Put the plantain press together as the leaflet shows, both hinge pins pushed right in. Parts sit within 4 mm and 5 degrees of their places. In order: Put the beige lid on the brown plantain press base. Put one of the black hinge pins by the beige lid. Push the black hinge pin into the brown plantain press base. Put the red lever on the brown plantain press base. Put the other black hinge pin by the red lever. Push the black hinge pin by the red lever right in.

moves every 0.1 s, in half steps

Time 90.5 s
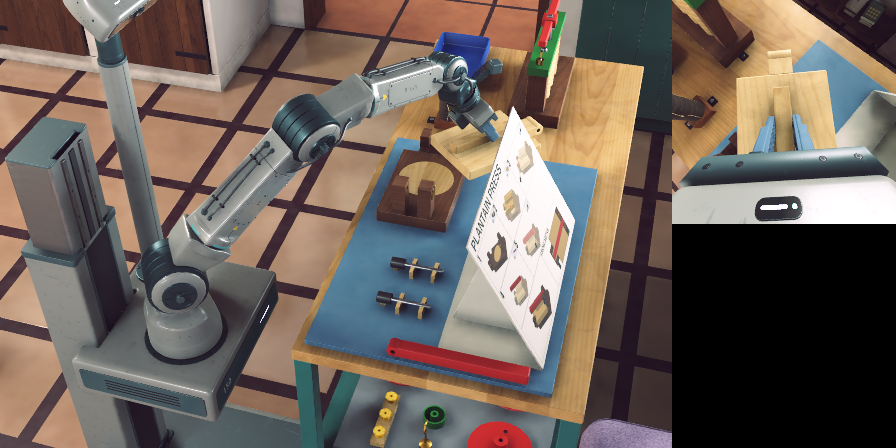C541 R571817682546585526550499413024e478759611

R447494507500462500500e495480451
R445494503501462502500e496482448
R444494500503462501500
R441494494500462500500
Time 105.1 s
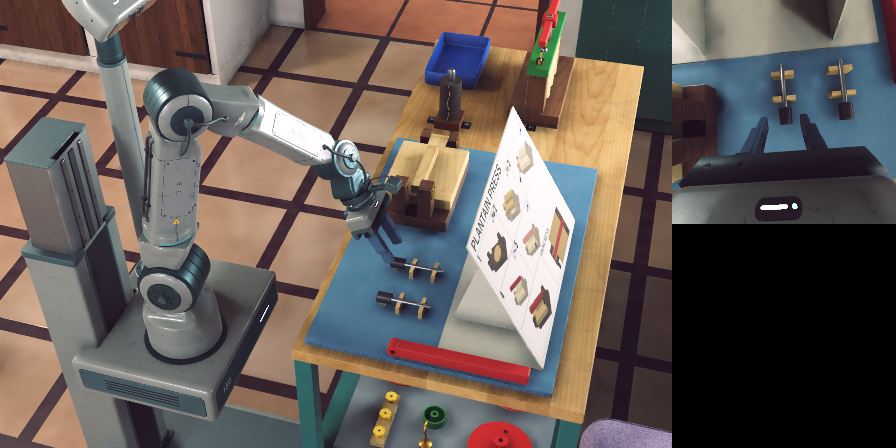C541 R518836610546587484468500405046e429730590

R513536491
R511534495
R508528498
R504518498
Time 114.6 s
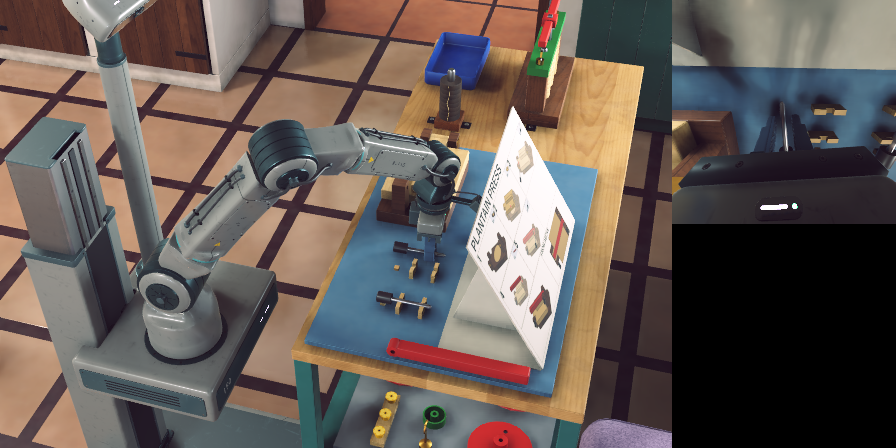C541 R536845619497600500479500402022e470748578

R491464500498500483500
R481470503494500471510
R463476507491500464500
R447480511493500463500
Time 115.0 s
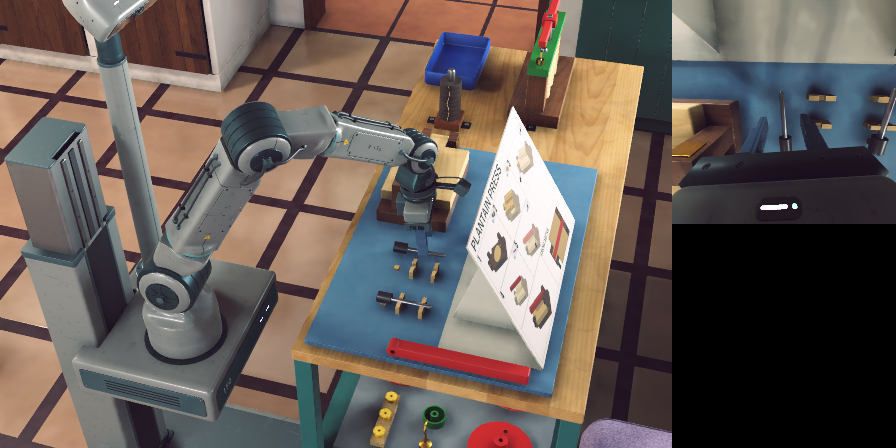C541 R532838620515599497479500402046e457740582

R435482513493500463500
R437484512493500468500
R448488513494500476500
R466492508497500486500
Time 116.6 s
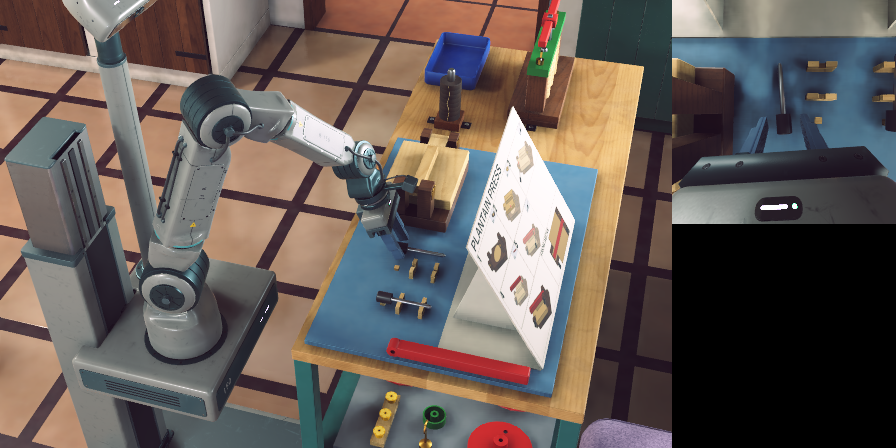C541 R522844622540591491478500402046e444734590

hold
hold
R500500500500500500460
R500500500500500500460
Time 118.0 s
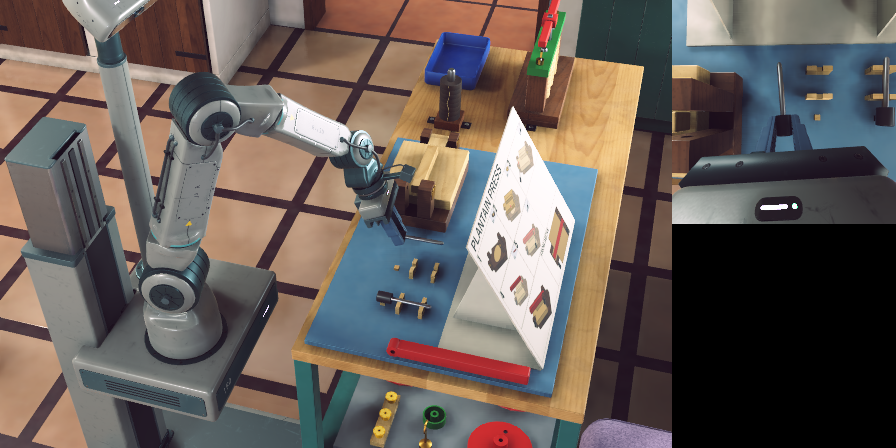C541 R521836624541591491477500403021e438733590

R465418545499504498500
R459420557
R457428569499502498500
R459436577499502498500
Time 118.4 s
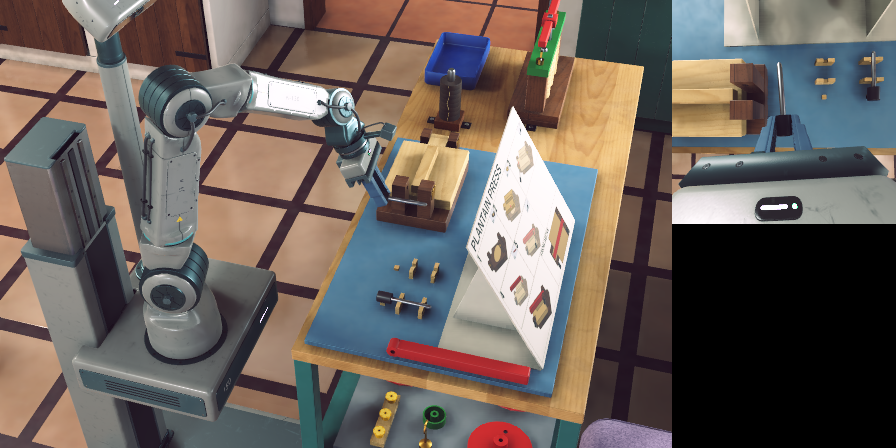C541 R512820637542590489475500403021e427730593

R464452588499502498500
R469466594499502498500
R478486601499504498500e565512516
R485500607e584520524
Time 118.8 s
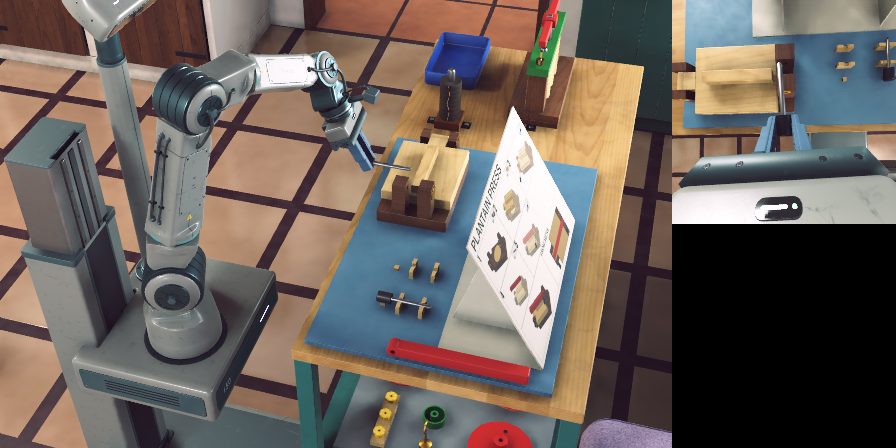C541 R507814656543589487472500404021e432731596

R492514607501502497500e592530539
R492520607
R493524605499502498500
R495528604499502498500
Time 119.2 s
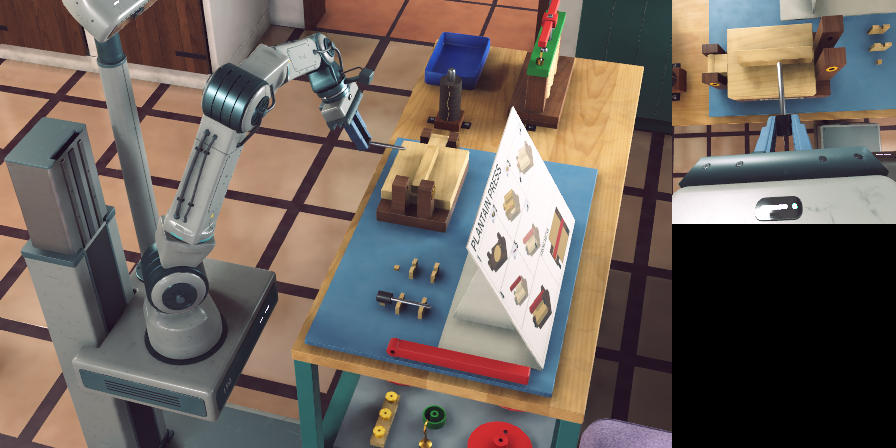C541 R506818678544589486471500404021e449738606

R495530604
R495530604501502497500
R497532605
R503534602e536564587
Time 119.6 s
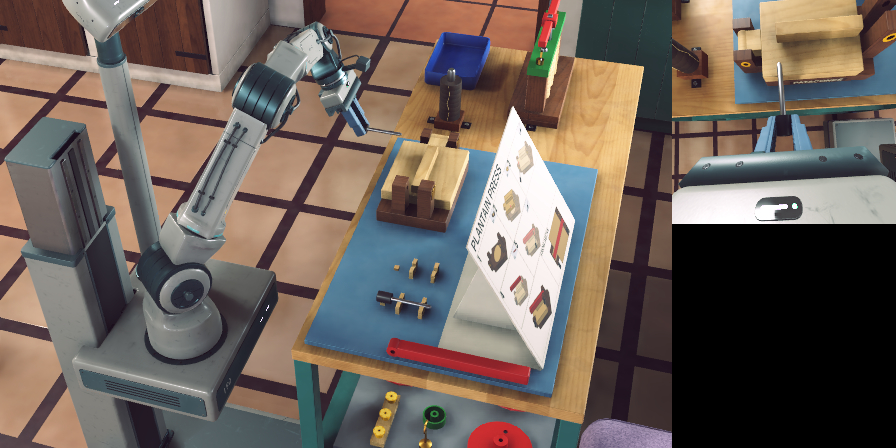C541 R505824700545588486470500405021e460749623

R516538588501500497500e532566580
R527538571501502497500e526564568
R531532547
R525522523
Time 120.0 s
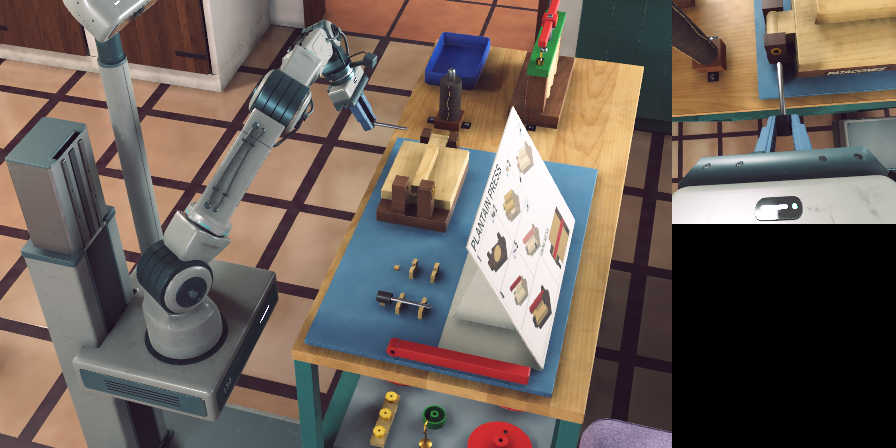C541 R510832713546588485469500405021e465762637

R516510505499500498500
hold
R500500500
hold
hold
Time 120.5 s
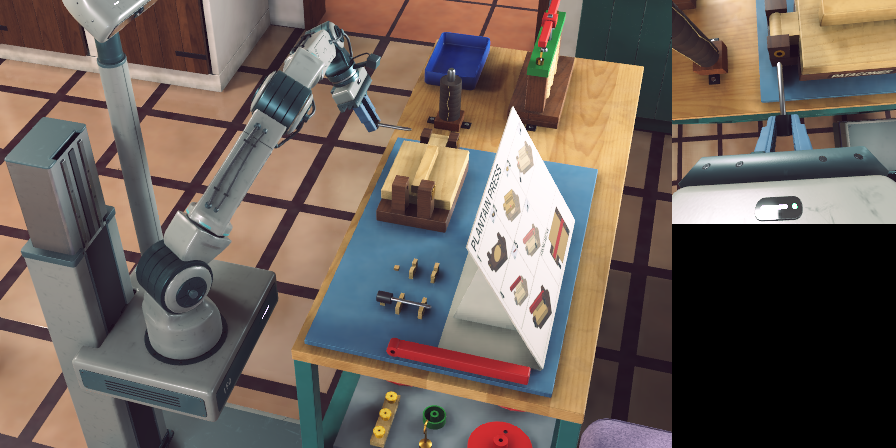C541 R511832714546587485469500405021e466764639

hold
hold
R509510495
R519518493499502498500
R523522493
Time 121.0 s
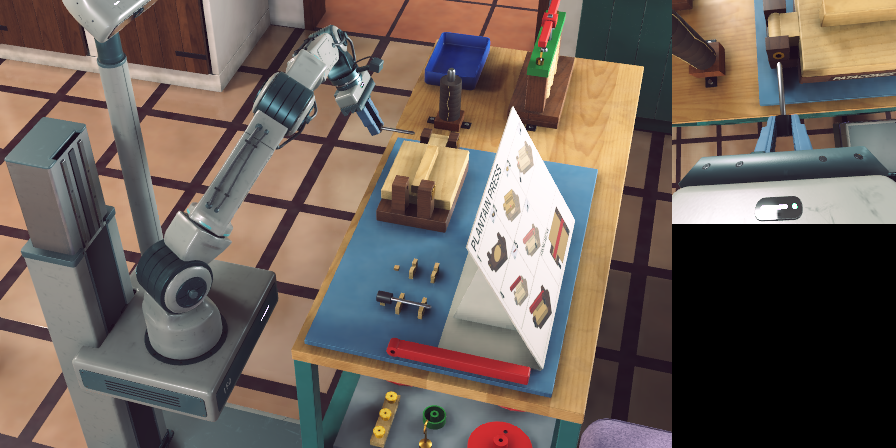C541 R514835713547587484468500405021e467765639

R520516494
R519510493
R519506493
R517502494
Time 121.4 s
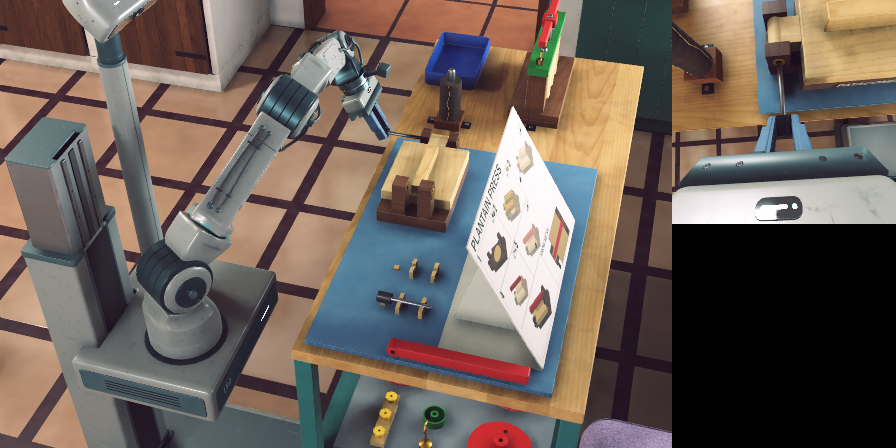C541 R518837711547587484468500405021e468766639

R515500495
R515500495
R517500494
R515502495
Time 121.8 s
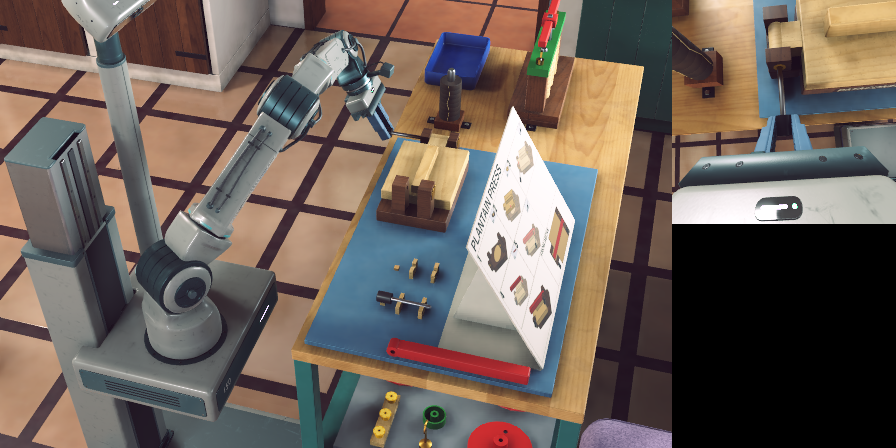C541 R519837711547587484468500405021e469766638

hold
R505502497
hold
hold
R503500496500502500515
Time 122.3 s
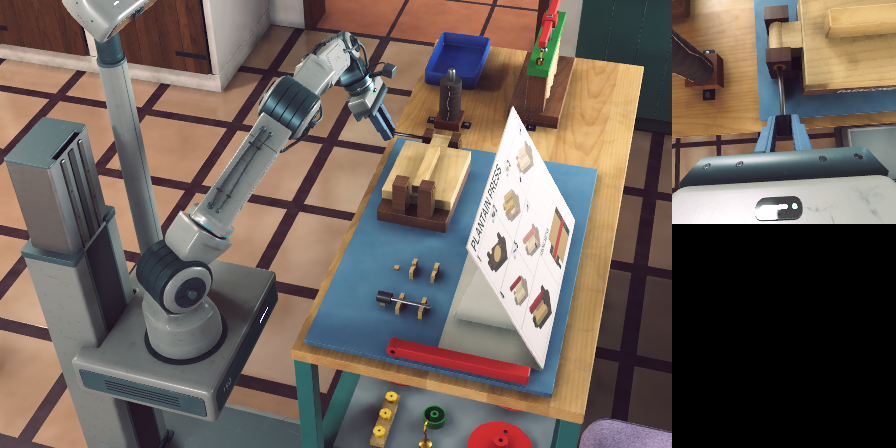C541 R520837711547587484468500405021e469766638

hold
hold
hold
R495494503501502502540
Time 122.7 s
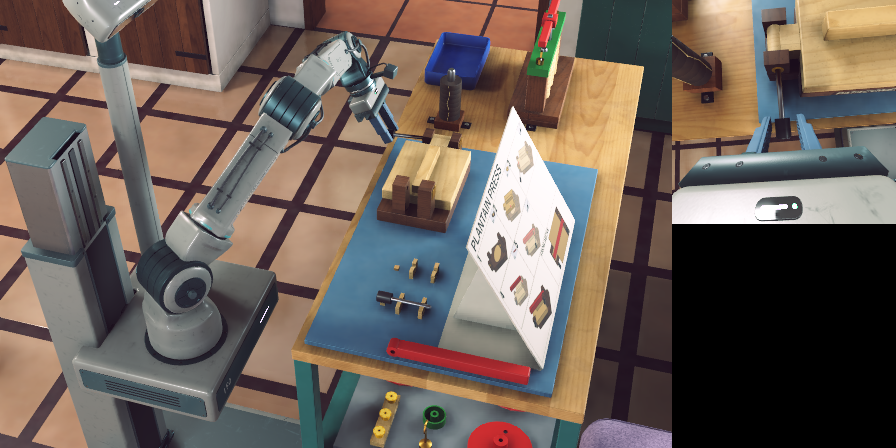C541 R521837710547587483467500406050e469766638

R487480505501504502540
R485474506504512503540
R487480502505524506534
R497490499507534510500
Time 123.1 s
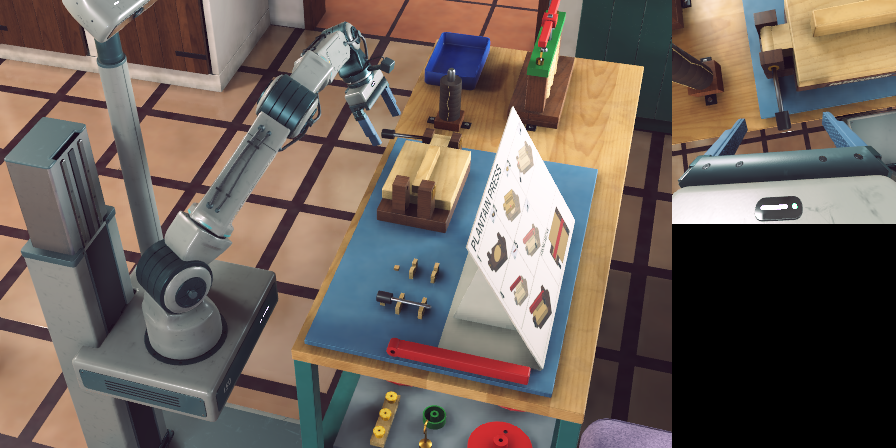C541 R518833711542589481456501410110e468766639

R503494496507538510500
R507494496509538509500
R509496495511538508500
R511496495511538508500e516520505
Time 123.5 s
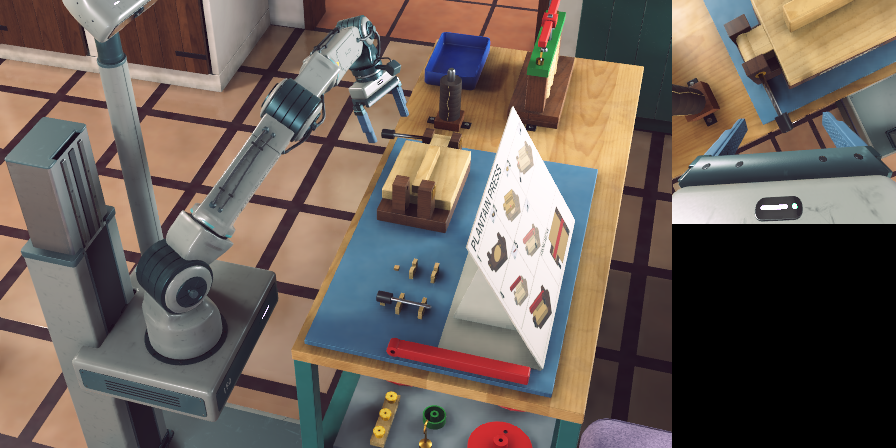C541 R520832710530593477433504425110e469770642

R509494495510538506500e516520505
R510496497512538505500
R510496497512538505500
R510494497512538505500
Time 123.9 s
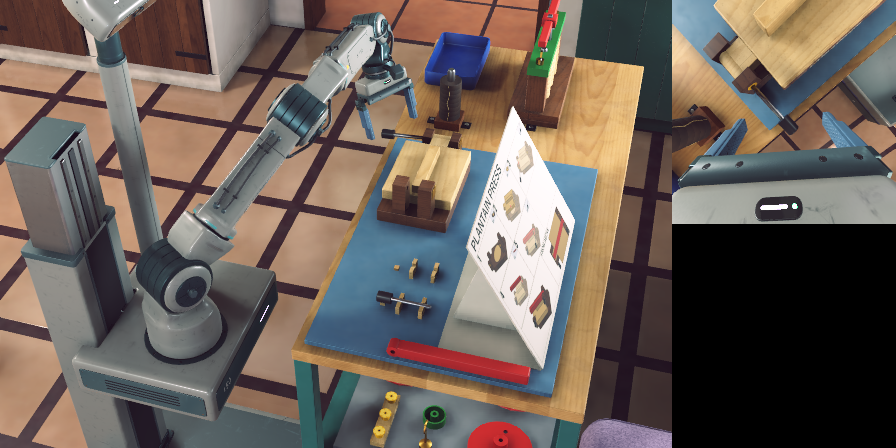C541 R522831710520595478416506447110e472774643

R508494498513538503500
R506492499512538501500
R505492497513538500500
R504494500514538502500
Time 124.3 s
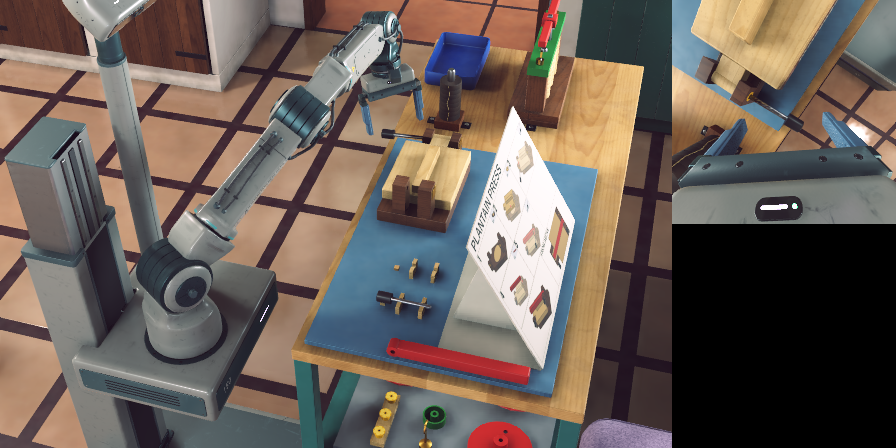C541 R523830710514597483404509472110e473775643

R505494497513538500500
R506494499513536500500
R508496498513536498500
R510496497512538496500
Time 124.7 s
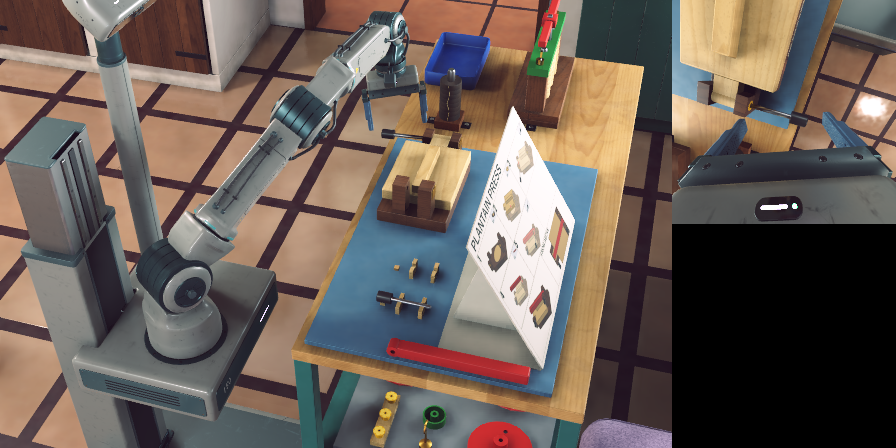C541 R524829709511599489401511499110e474773640

R513496498513538495500
R513496498513536495500
R514494497511534495500e505494484
R513494498509530495500e503496489
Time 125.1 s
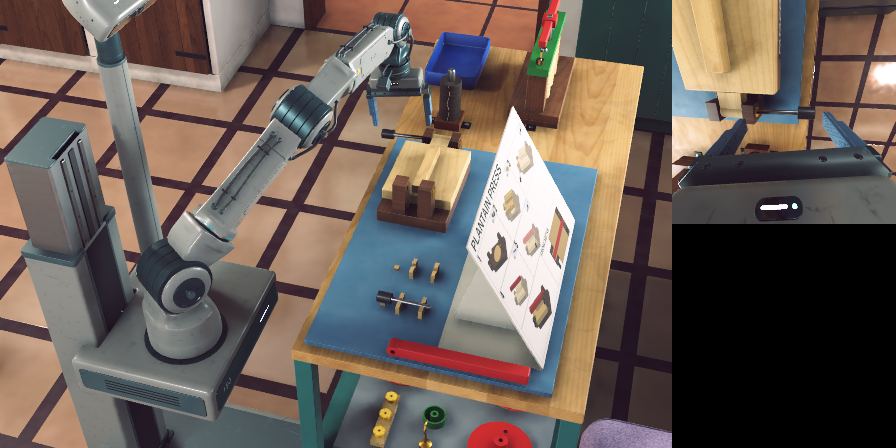C541 R527828709513599494404514525110e474771637

R510496497505522497500
R505496497504512498500
hold
hold
hold
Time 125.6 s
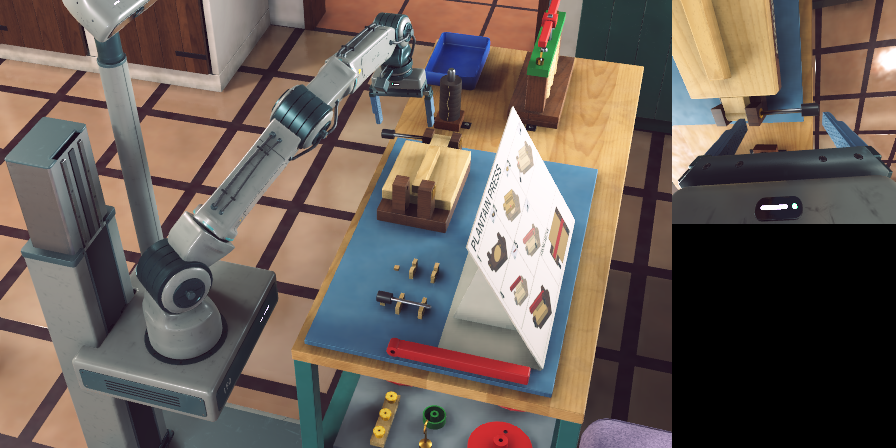C541 R528827709513599495407514533110e475771636

hold
hold
R497510499497498495500
R496520497497498490500e487484497
R495528496498498492500e484482499
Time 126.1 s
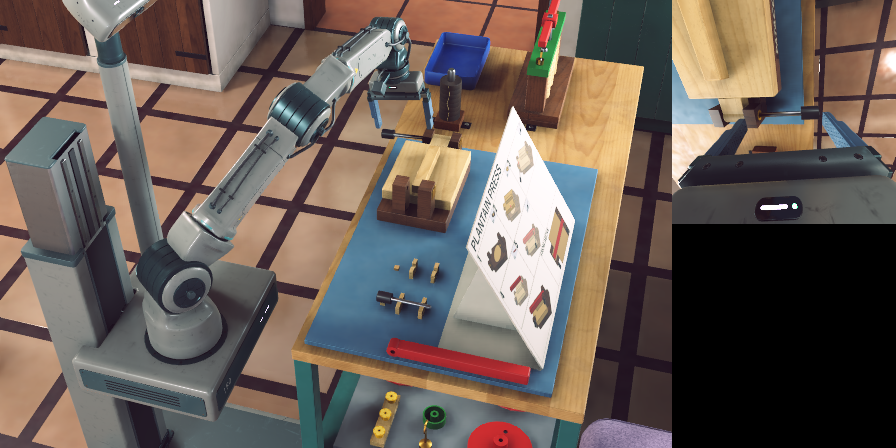C541 R528830708517598494407518532110e473769636

R497530495500498496500e487486502
R499528498499498498500e491496505
R500522500e496500505
R500520500
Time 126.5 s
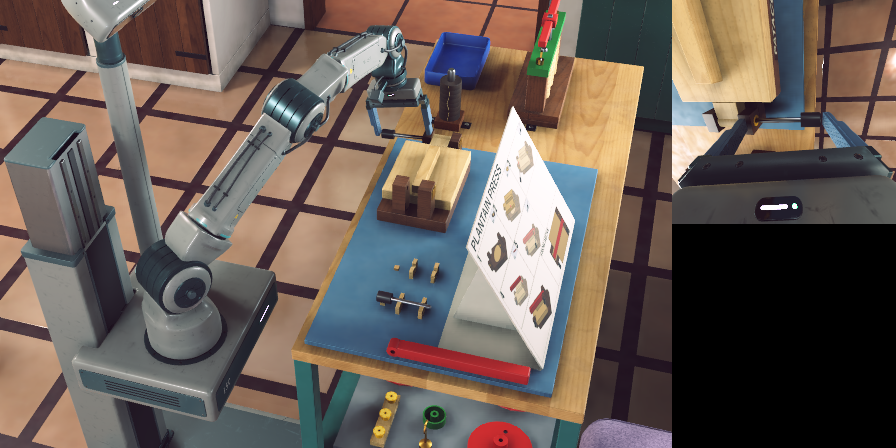C541 R528834708520598494407521531110e471767637

R500526500499500503497
R504526498
R504524500501500506491
R508522498502502508500
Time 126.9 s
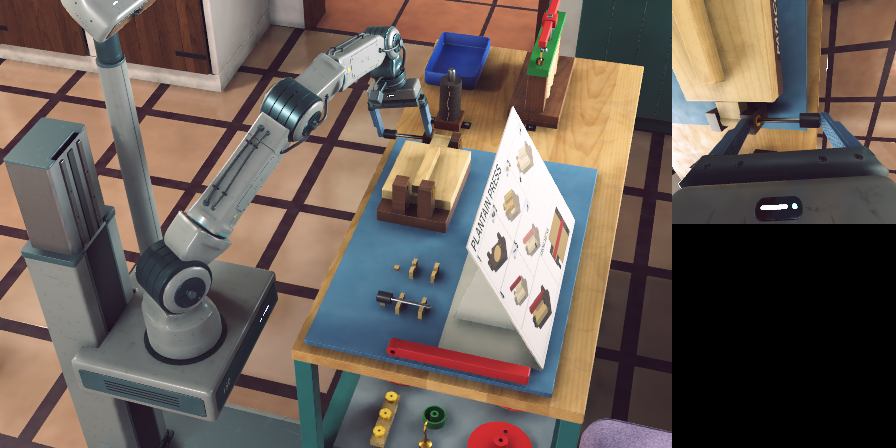C541 R528834708523597493408524531102e470767638

R510522497504504512487
R516522496
R515524495502502508486
R520524494499502503500
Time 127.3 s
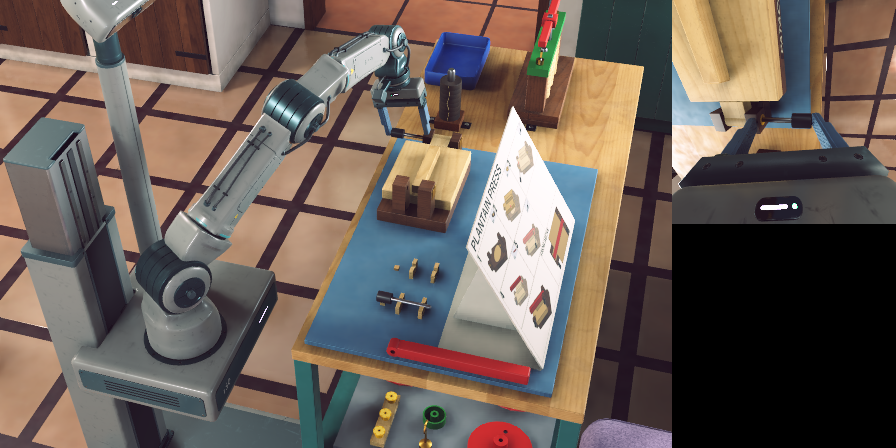C541 R530833707522597493408523533080e471768638

R518526495498500501487
R523526493496500497500
R521528492497500495487
R525528492496500493500e493500508
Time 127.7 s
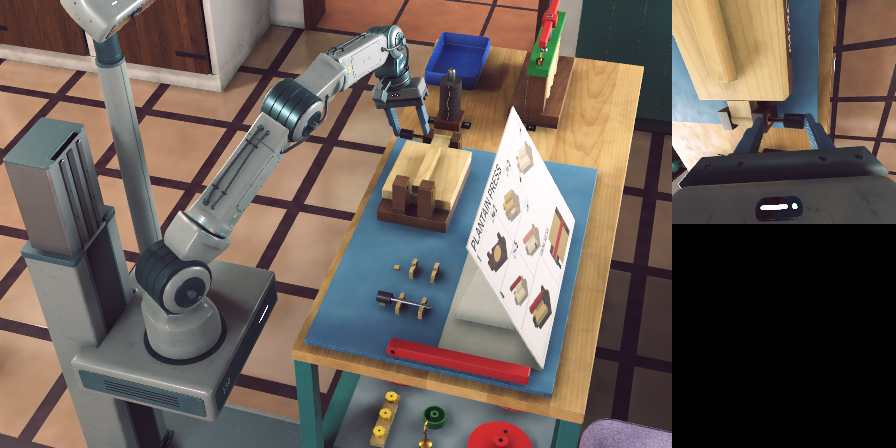C541 R532833707527596491410529532058e470768638

R522530491495500491487e481496516
R527530491493500486500e468494525
R522530491494500483480e463494532
R527530491495502489500
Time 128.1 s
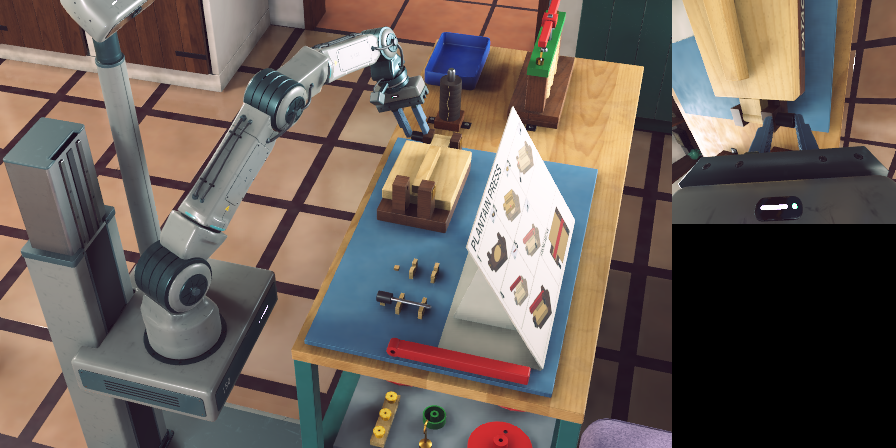C541 R535832705540591487414542531031e463765643

R519534493
R519532493499500503500
R517532494500500504513
R512528496
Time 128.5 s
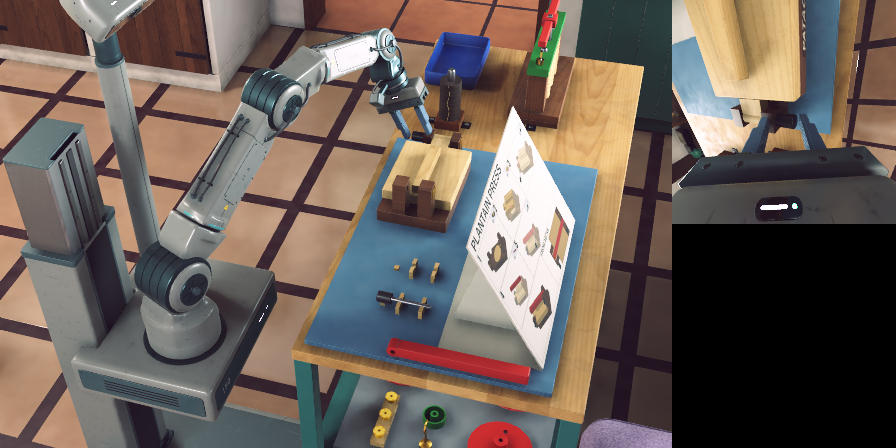C541 R536833705540591486415542531043e462765644

R502516499
R496502500
R494486501
R494476501501500502500
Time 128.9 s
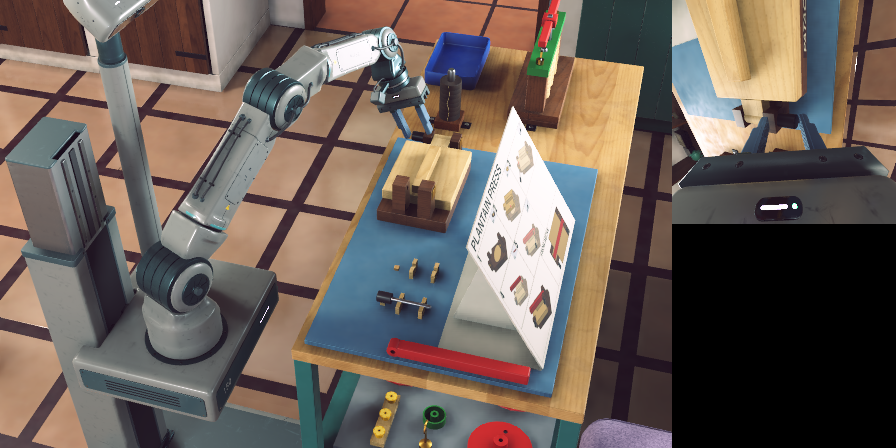C541 R536832705539591486414541531043e462765644

R495472503
R495484503
hold
hold
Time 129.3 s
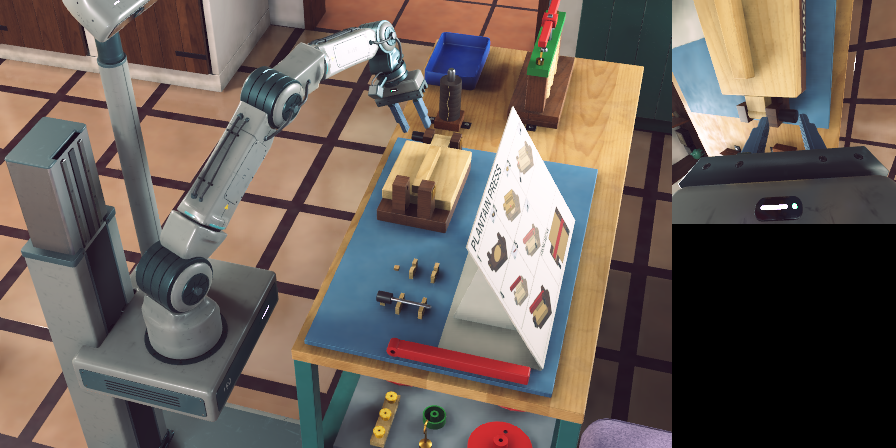C541 R535829706539591486414541531043e461764644

hold
R490492489499492503515
R478480475496486506500
R462460452495478507500
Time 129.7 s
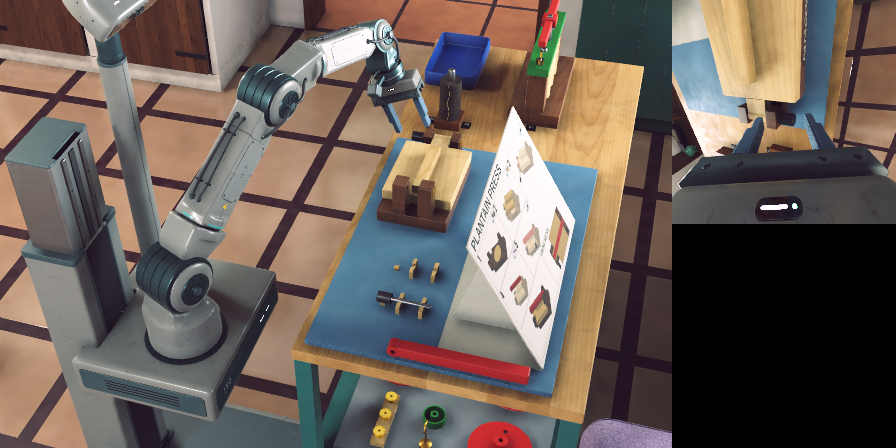C541 R532826703537592487411539524058e460761641

R449448436492474511500
R448444416490470512500
R455452404490468512500
R468462393489468510500
